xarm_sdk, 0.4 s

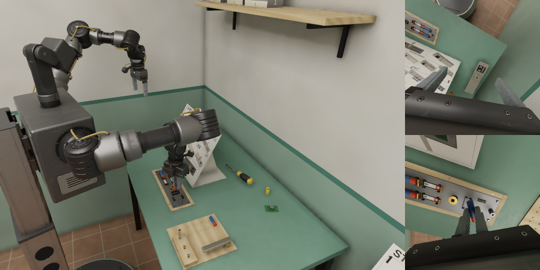R 447 -144 66, 0 0 -100, 30 -95 0, 13. L 537 335 365, 0 0 -100, 0 100 0, 110. Base. Camera -83 -1002 874, 54 69 -48, 79 -62 1
right.set_servo_cartesian([446.7, -144.5, 66.0, 179.9, -0.1, 17.7])
right.set_gripper_position(97)
left.set_servo_cartesian([537.3, 334.7, 364.9, -180.0, 0.0, -180.0])
left.set_gripper_position(850)
base.move(0.0, 0.0, 0.0)

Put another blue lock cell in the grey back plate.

right.set_servo_cartesian([450.8, -62.1, 65.1, 180.0, 0.1, 59.3])
right.set_gripper_position(0)
left.set_servo_cartesian([537.4, 334.8, 364.5, -180.0, 0.0, -180.0])
